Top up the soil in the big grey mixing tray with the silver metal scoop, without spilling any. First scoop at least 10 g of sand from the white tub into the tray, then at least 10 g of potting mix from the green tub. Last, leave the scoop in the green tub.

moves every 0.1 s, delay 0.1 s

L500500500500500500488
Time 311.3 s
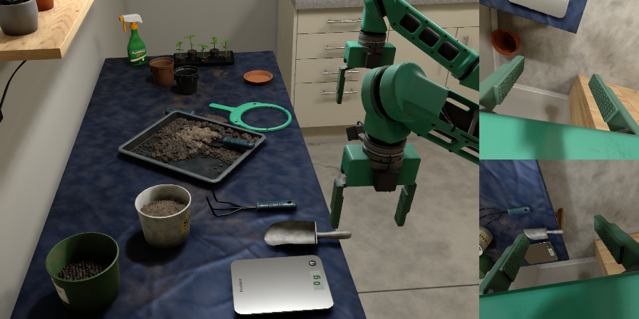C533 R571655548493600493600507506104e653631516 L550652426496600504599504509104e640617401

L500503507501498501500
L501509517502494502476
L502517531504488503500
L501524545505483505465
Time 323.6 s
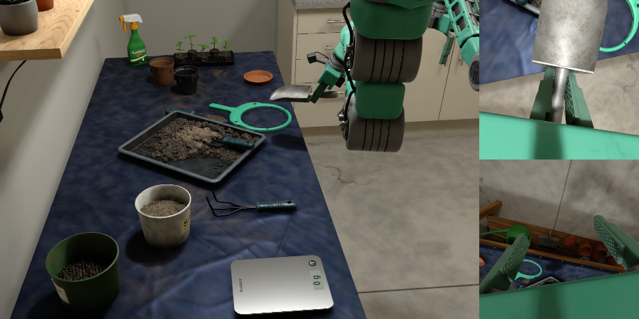C533 R646668655490600502555507417104e659643567 L546692620455588511527502596017e566651519

L464493465497476498500
L461494464496476498500
L459494465496476499500
L456496465497477499500
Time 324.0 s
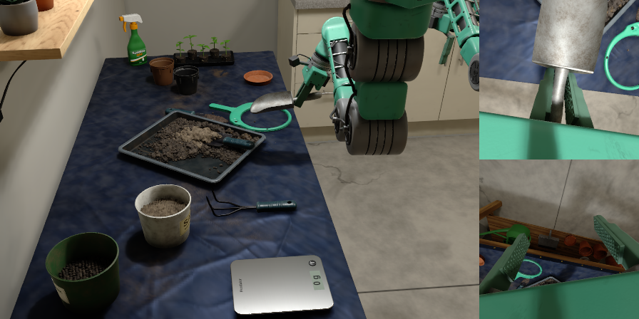C533 R646668655490599502555507417104e659643567 L528689602458590489488507599017e561650517

L455497464497478499500
L455498464497479498500
L456499466497479498500
Re500501500 L455500467497480499500e484489497
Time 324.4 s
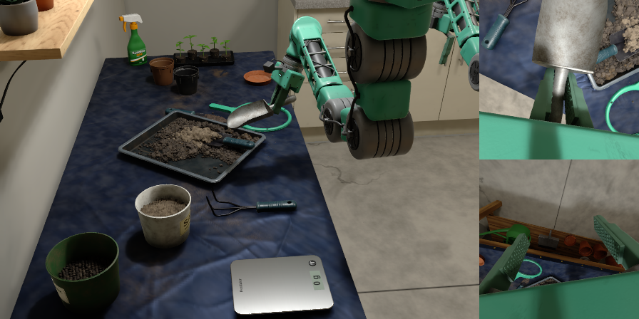C533 R646668655490599502555507417104e659643567 L512688589466591475461510591017e554648514

L455500468497481499500
L456500468497482499500
L455501468497482499500
L456501468498482499500
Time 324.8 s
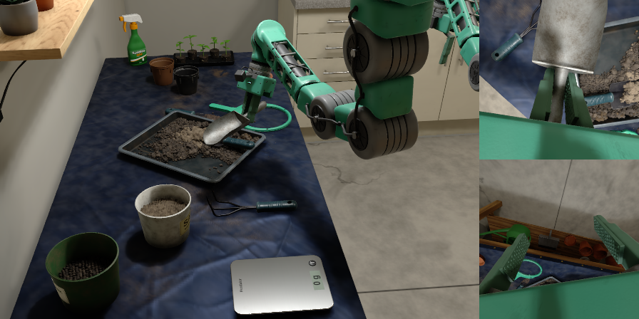C533 R646668655490599502555507417104e659644567 L493688574477590463437515576017e547644513

L456501469498482499500
L456502469498483499500
L458501471498484499500
L467501476498487500500
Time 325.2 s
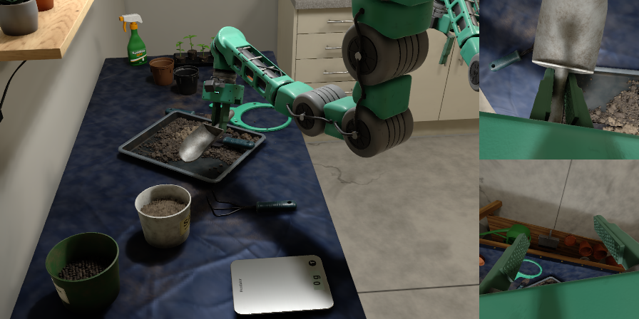C533 R646668655490599502555507417104e659644567 L474689560490589456420519556017e537641514

L477501483498492500500
L489501492499496500500
hold
hold
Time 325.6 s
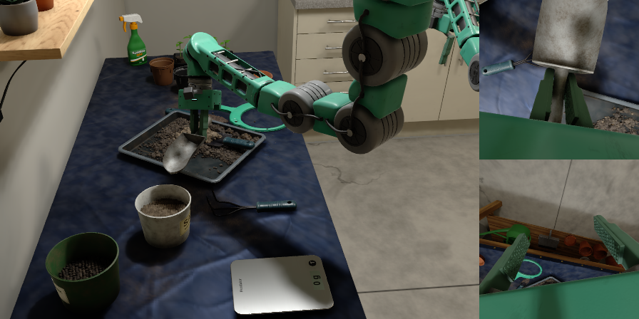C533 R646668655490600502555507417104e659644567 L466690554496588454414520546017e533640515

hold
L498497496503500499500
L495494491507500498500e501499488
L492492485512500496500
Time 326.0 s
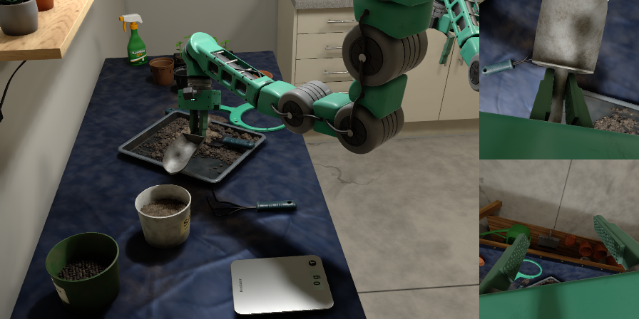C533 R646668655490600502555507417104e659643567 L465689553497590457414520547017e533640512

L490491482516499494500
L490492481517499493500
L491493482517499492500
L492496483517500492500
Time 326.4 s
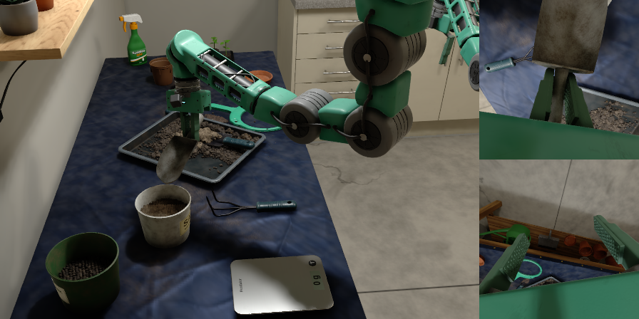C533 R646668655490599502555507417104e659643567 L461685545505598479415515550017e533643503

L492498484517500492500
L492500485517500492500
L492501486517500491500
L493500487517500491500
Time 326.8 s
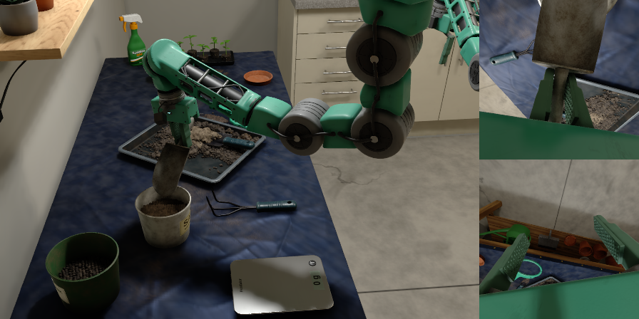C533 R646668655490599502555507417104e659643567 L458685538519598508417512554017e530645496

L495499489516500492500
L496504491514500493500
L497511493510500495500
L497517494
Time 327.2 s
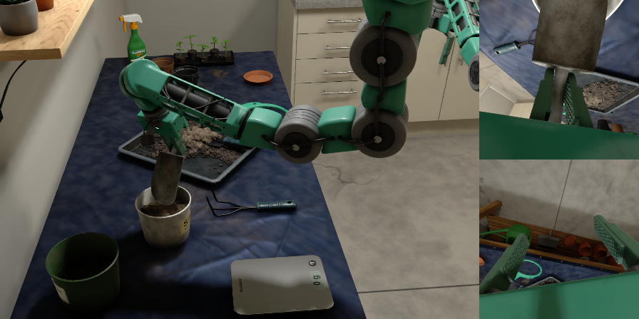C533 R646668655490599502555507417104e659643567 L456686534528592527418509556017e527647492

L497520494500500500500
L497520494496500502500
L497519494493500504500
L498517495490500505500
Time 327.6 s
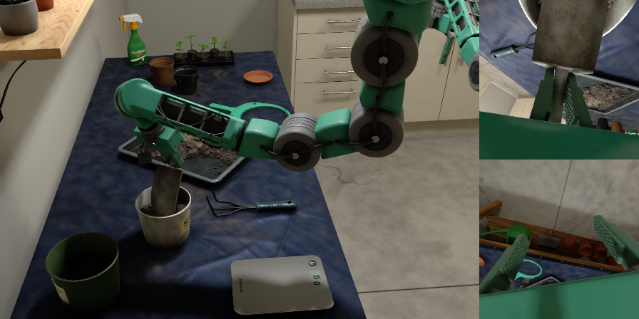C533 R646668655490600502555507417104e659643567 L454695531526593524418509556017e528651492

L498516495487499506500
L498514494486499507500
L498512493486500507500
L498508494485500507500
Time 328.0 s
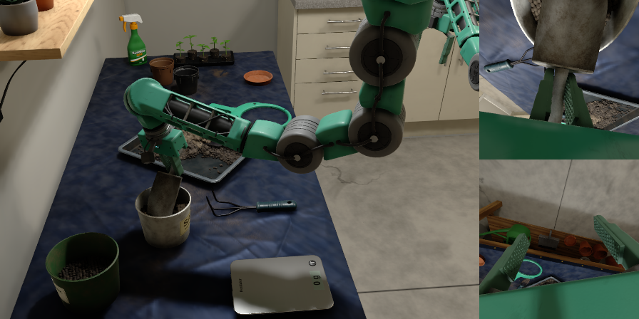C533 R646668655490600502555507417104e659643567 L454700530519598509417511554017e530653494

L499504497483500509500
L500501500481500510500
L501500503481500509500
L502499505482500509500
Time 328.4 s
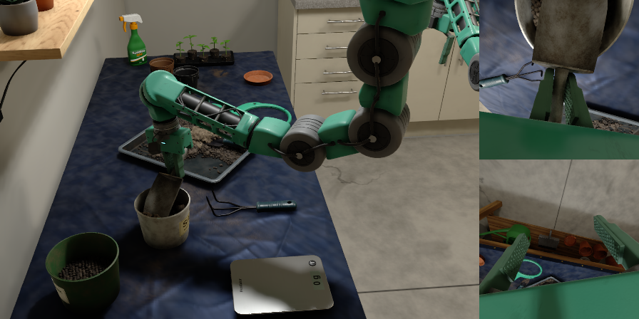C533 R646668655490600502555507417104e659643567 L454702530508599485415514551017e533653498

L502498507483500509500
L504500508483500509500
L504501508482500509500
L503502507482500508500
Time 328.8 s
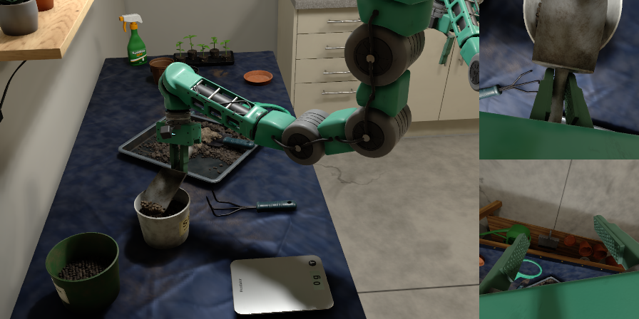C533 R646668655490600502555507417104e659643567 L455702533495591460413516547017e534652504

L502502506483500508500
L502503504483500509500
L502502503483501509500
L501501501483501509500
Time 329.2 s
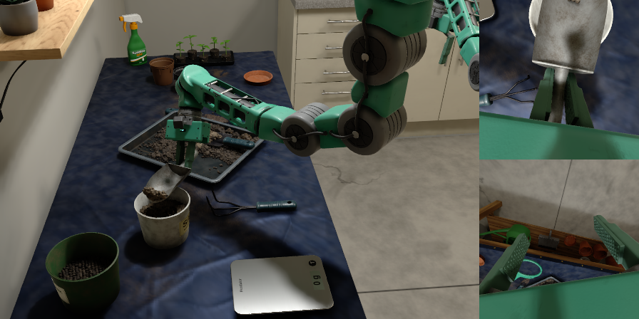C533 R646668655490600502555507417104e659643567 L456703535484574435411517542017e534651510

L499499500483500509500
L499499498483500508500
L498498497483500508500
L497496495483500509500
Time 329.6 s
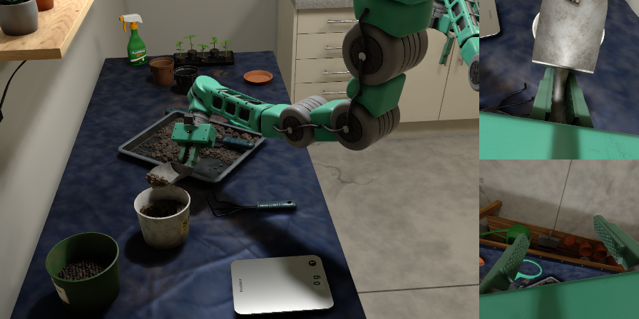C533 R646668655490600502555507417104e659643567 L456703535477556421409517538017e533649516

L497495494483500509500
L497495494487500507500
L498496496491500504500
L498498498495500502500
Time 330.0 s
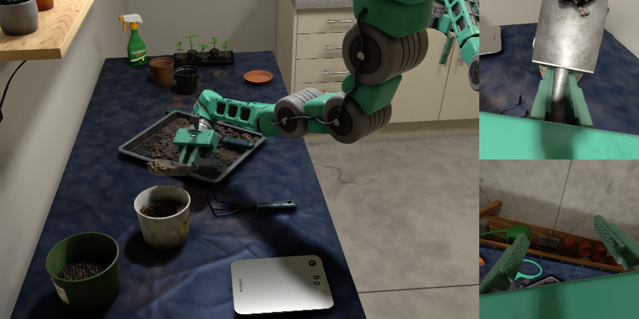C533 R646668655490600502555507417104e659643567 L455701532472535411407514535017e530647521

hold
hold
hold
Le499490502
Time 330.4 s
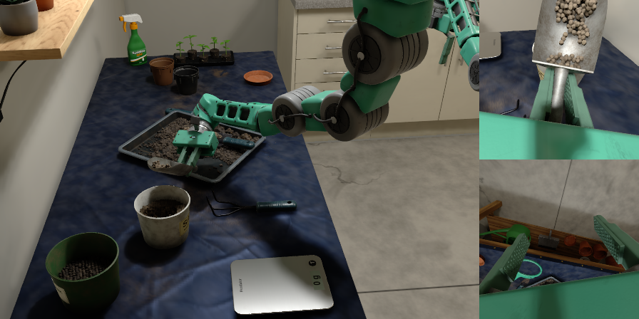C533 R646668655490600502555507417104e659643567 L455701532472532410407514534017e530647522

Le499490502
L500499500
hold
hold
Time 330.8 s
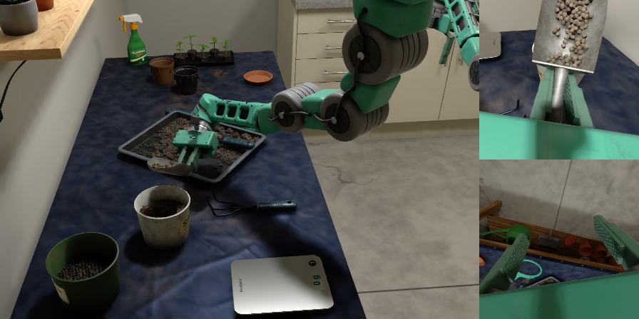C533 R646668655490600502555507417104e659643567 L455701532472532410407514534017e529645522

hold
hold
hold
hold
